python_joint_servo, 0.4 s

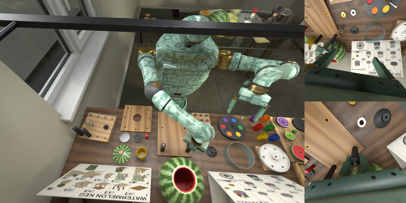R joints 110 -6 -108 52 -100 96 -124, 584 37 119, 0 0 -100, 49 87 0, 25. L joints 123 66 -80 126 127 -104 74, 473 249 309, 48 -16 -86, 34 94 1, 110. Torso joints 249. Base. Camera 810 -176 877, -56 -2 -83, -5 100 1
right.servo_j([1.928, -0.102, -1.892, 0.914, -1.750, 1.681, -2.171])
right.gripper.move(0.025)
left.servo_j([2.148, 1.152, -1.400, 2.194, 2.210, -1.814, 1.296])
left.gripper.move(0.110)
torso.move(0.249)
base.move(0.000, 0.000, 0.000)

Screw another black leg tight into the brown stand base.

right.servo_j([1.916, -0.103, -1.895, 0.914, -1.754, 1.668, -2.163])
right.gripper.move(0.014)
left.servo_j([2.148, 1.154, -1.400, 2.194, 2.210, -1.813, 1.295])
